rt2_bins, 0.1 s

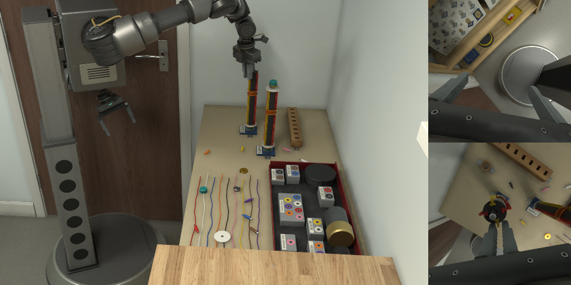R 635 -62 1042, 13 6 -99, 37 -93 -1, 11. L 134 106 808, 30 -34 -89, -95 -18 -25, 110. Base. Camera -96 -1647 1814, 30 79 -53, 94 -34 1

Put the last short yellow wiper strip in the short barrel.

0 128 128 128 128 128 128 223 128 128 128 128 128 128 0 128 128 128
